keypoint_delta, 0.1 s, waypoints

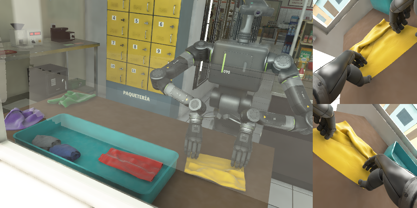R 239 642 1001, -1 100 -3, -13 -3 -99, 40, tips 15 19 124, 21 74 125, 4 74 125, -13 74 122, -28 77 109. L 418 643 960, -1 100 -2, 40 2 91, 39, tips 15 -20 124, 21 -74 125, 4 -74 126, -12 -75 122, -28 -77 109. Base. Camera 1463, 3 38 92, 100 -9 0

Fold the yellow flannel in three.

R499508500501500505499500496t500500500i500500500m500500500r499500501l500499500 L500508500498500496501500504t500499500m500500500l500500500 B500500500
